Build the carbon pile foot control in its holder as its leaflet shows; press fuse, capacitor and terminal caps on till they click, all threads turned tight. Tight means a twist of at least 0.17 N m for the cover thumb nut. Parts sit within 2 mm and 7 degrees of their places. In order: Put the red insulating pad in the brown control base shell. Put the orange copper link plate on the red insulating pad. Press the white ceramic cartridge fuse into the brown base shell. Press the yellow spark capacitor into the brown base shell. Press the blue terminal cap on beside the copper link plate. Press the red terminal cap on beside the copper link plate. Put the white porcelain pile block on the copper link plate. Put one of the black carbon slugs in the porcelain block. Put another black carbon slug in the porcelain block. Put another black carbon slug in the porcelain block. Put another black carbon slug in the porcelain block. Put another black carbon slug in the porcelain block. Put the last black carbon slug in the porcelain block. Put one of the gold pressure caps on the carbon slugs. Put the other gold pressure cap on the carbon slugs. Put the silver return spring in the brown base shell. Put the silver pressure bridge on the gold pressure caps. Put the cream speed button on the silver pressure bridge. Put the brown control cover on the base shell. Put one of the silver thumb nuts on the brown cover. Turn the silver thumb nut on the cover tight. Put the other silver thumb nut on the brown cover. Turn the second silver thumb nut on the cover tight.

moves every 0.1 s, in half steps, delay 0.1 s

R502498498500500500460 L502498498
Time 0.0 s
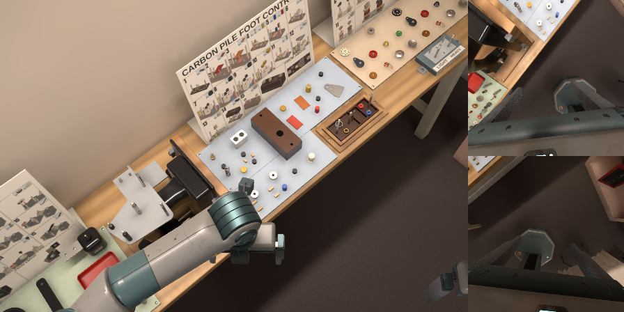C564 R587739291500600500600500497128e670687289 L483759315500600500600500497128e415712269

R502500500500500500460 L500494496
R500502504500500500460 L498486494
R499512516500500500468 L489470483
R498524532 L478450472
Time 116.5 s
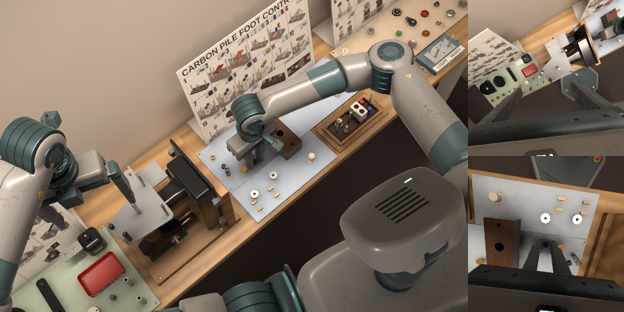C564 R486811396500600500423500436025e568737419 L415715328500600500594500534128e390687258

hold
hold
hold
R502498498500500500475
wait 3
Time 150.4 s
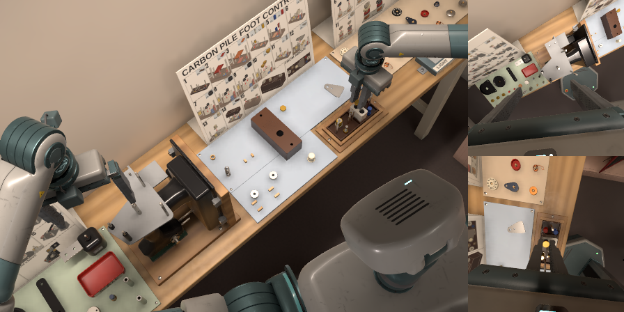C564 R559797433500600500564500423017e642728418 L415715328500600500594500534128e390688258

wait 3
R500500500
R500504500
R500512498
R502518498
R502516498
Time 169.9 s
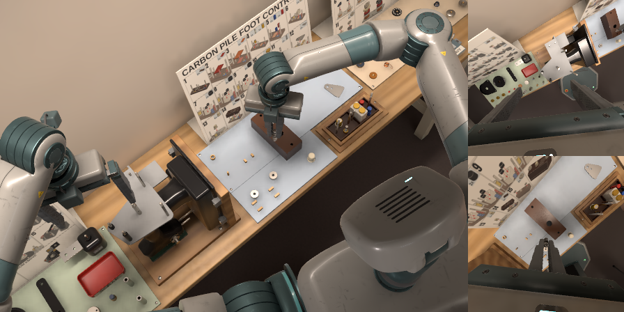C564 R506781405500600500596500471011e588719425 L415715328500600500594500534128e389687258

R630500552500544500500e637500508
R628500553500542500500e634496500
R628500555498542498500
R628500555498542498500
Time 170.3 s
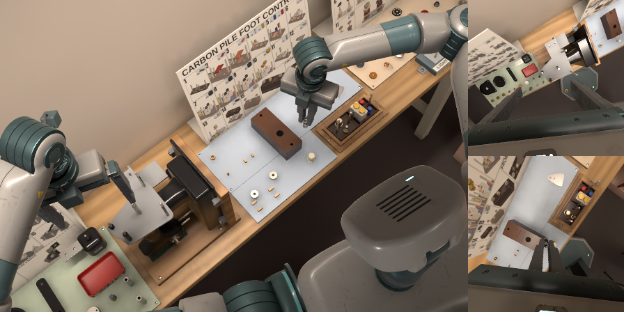C564 R526781413499600500586501449011e611719426 L415715328500600500594500534128e389687258

R628500555500544498500
R620506551500542498500
R610516546500538500500
R587522536500532500500
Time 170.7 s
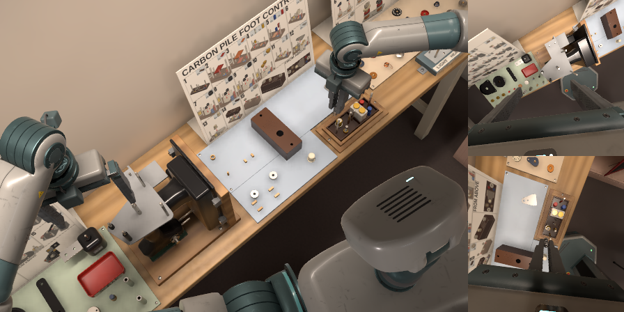C564 R546782422500600500572500430011e630720422 L415715328500600500594500534128e389687258

R560520524500522500500
R533512514
R516506505502506498500
hold
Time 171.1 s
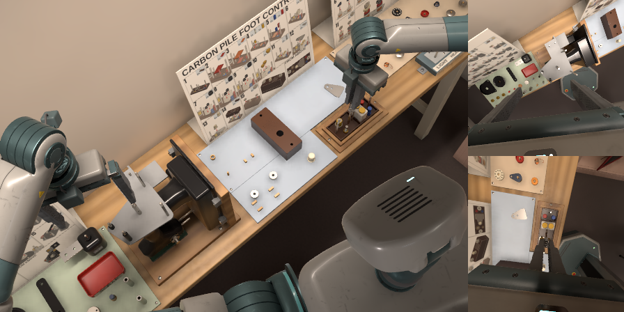C564 R553785425500600500565500424011e638722420 L415715328500600500594500534128e389687258

hold
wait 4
R502500500
R502504500500500502500
R502512500
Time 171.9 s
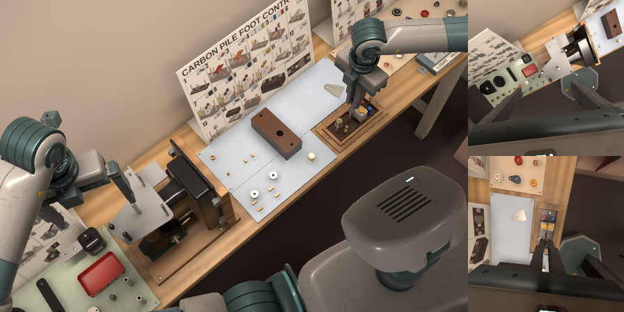C564 R553785425501600500564500423011e638722420 L415715328500600500594500534128e389687258

R502518498
R502518498
R502514498
hold
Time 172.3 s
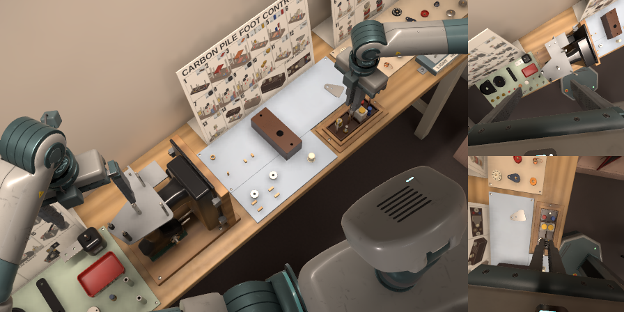C564 R553788425500600500564500423011e638723420 L415715328500600500594500534128e389687258

hold
hold
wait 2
R502502500
R502510500
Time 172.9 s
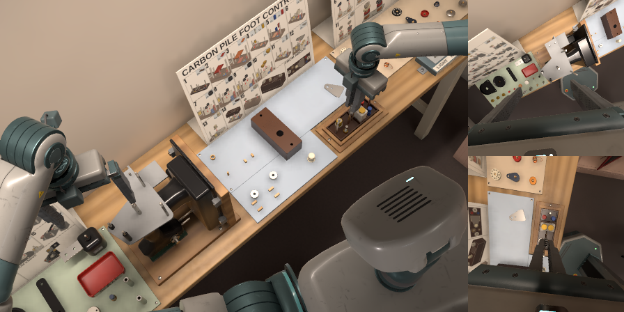C564 R553789425500600500564500423011e638724420 L415715328500600500594500534128e389687258

R502522500
R502534498
R502544498
R502550498e494518500
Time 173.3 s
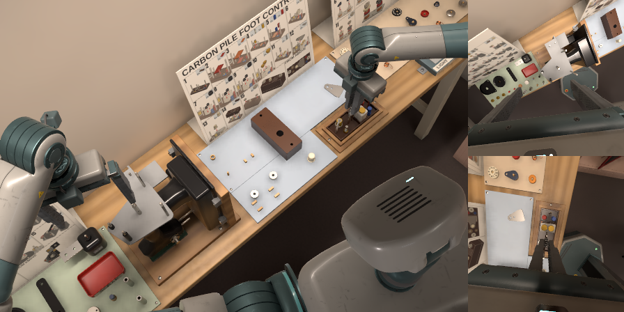C564 R553794425500600500564500423011e638727419 L415715328500600500594500534128e389687258

R502550500e496518500
R502546500e500524498
R502536500e498522498
R502526498
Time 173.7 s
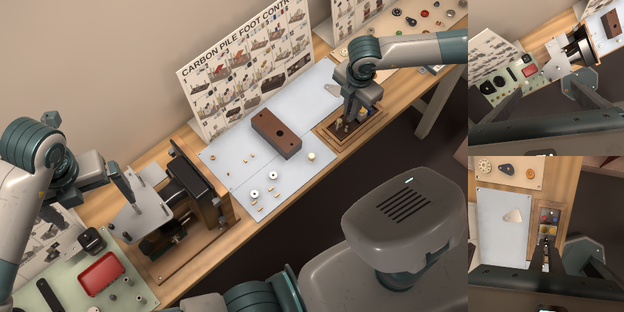C564 R553801425500600500564500423011e638729419 L415715328500600500594500534128e389688258

hold
hold
hold
hold
hold
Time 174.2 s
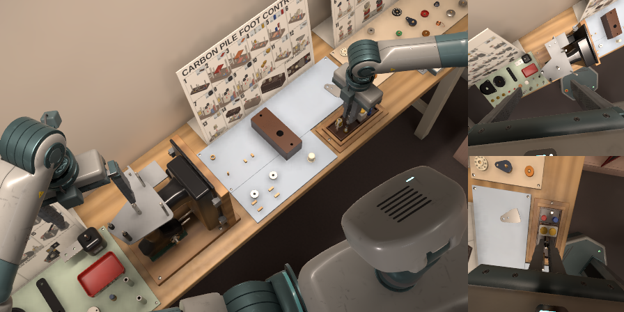C564 R553803425500600500564500423011e638731419 L415715328500600500594500534128e389687258

R502500498498500500540
R502500498498500500540
R502500500500500500539
hold
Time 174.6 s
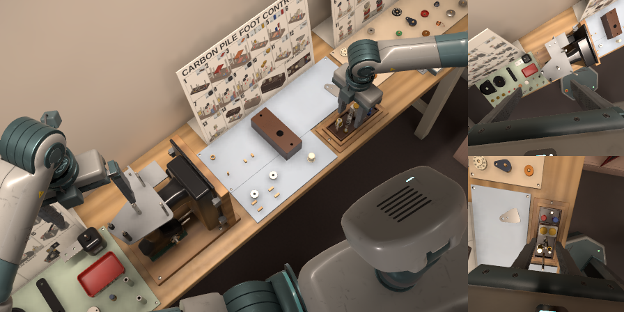C564 R553803425500600500564500423053e638731419 L415715328500600500594500534128e389687258

hold
hold
R502494498
R502488498
R500472502500498500500
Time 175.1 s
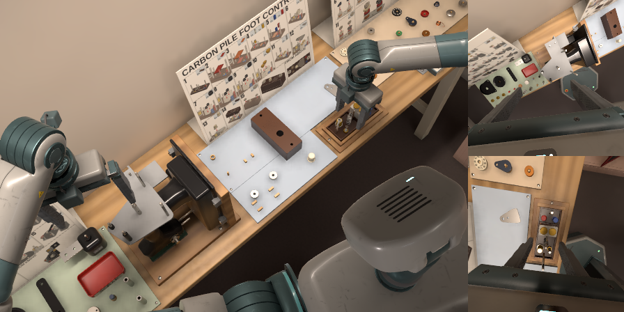C564 R553803425500600500564500423068e638731419 L415715328500600500594500534128e389687258

R499452510500496500500
R494444529500490500500
R486450553500480500500
R480470578500472500500
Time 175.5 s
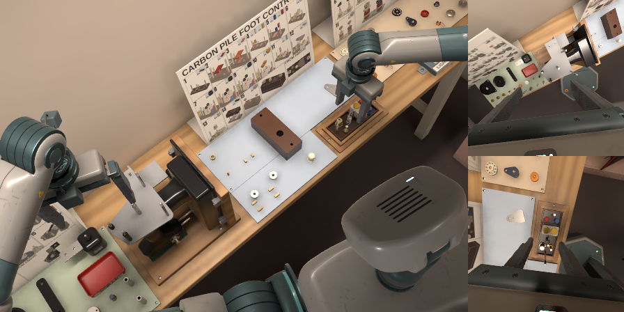C564 R552795429500600500568500427068e637727420 L415715328500600500594500534128e389687258

R473494596500466500500
R472520606500464500500
R472544606500464502500
R477560592502468502500
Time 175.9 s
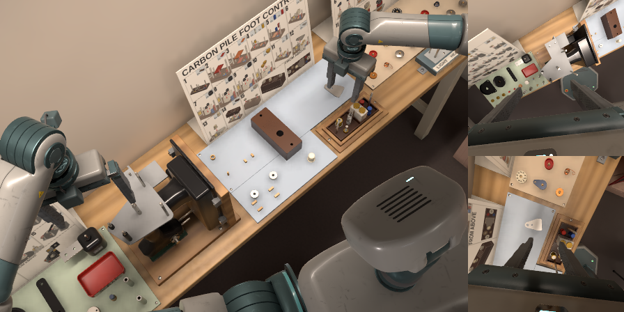C564 R548796443500600499579499439068e631727422 L415715328500600500594500534128e389687258

R483566569502476500500
R489558545504484500500
R496542524
hold
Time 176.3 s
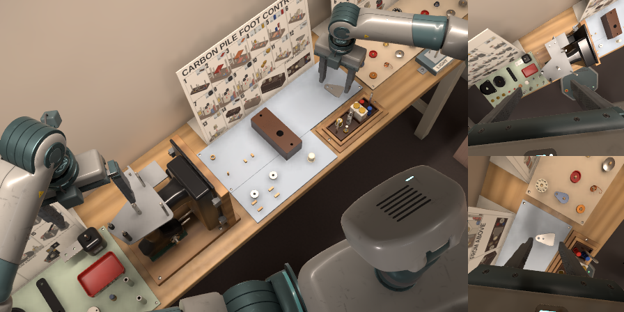C564 R545806455500600499587499450068e624732423 L415715328500600500594500534128e389687257

R502510502502498502500
hold
hold
hold
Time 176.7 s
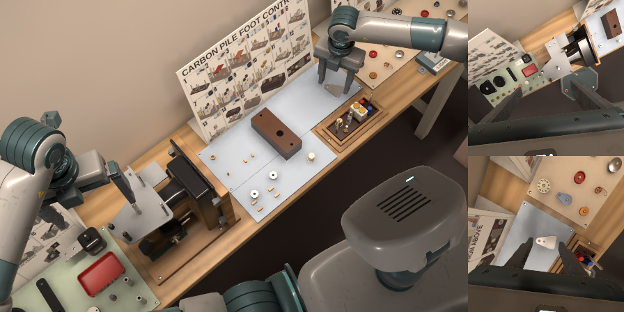C564 R545808455500600500587500451068e624733423 L415715328500600500594500534128e389687257

R500500500500500500500
hold
hold
R502498498
hold
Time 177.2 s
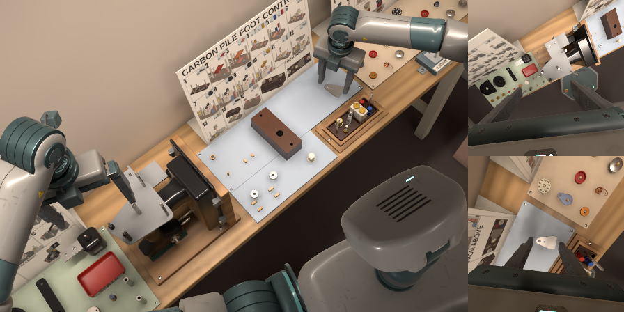C564 R545808455500600500587500451068e623733423 L415715328500600500594500534128e389687257

hold
R504500500
R502506500
R502514500
R502520498
R502520498
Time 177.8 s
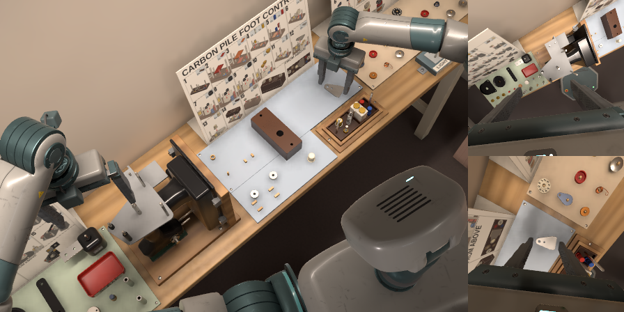C564 R545809455500600500587500451068e623734423 L415715328500600500594500534128e389687258

R502514498
R502508498
hold
hold
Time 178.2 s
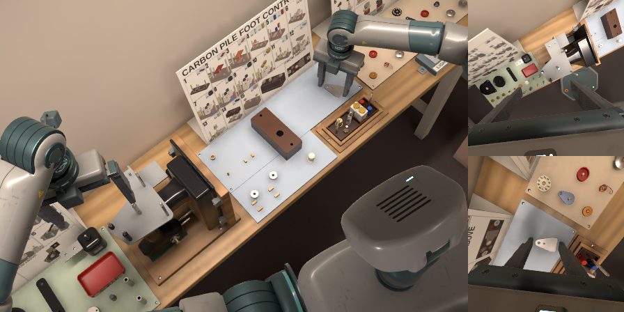C564 R545812455500600500587500451068e623735423 L415715328500600500594500534128e389687258

hold
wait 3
R502498500500500500460
R502498500500500500460
R502498500500500500460
